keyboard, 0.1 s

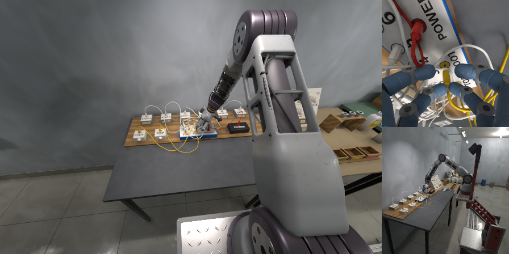R 61 595 608, -38 93 4, -29 -8 -95, 22, tips 18 -19 131, 18 19 130, -18 12 147, -18 -5 144. Base. Head -6 45. Camera 692, 0 70 71, 100 0 0

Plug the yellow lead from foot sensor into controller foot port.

> f2
